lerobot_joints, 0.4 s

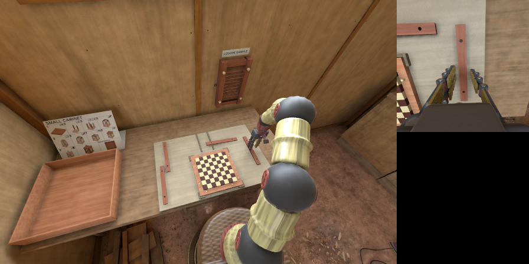R joints 31 33 34 74 0 38 -34, 580 -325 66, 0 0 -100, 4 -100 0, 39. Torso joints 303. Base. Camera 54 173 970, 62 -11 -77, -18 -98 0
{"j1.pos": 30.8, "j2.pos": 33.3, "j3.pos": 34.4, "j4.pos": 74.4, "j5.pos": 0.4, "j6.pos": 37.6, "j7.pos": -33.6, "grip.pos": 29, "t1.pos": 303.0, "forward.pos": 0.0, "left.pos": 0.0, "turn_left.pos": 0.0}

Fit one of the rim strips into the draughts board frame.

{"j1.pos": 30.7, "j2.pos": 33.5, "j3.pos": 34.6, "j4.pos": 74.3, "j5.pos": 0.4, "j6.pos": 37.2, "j7.pos": -33.5, "grip.pos": 29, "t1.pos": 303.0, "forward.pos": 0.0, "left.pos": 0.0, "turn_left.pos": 0.0}
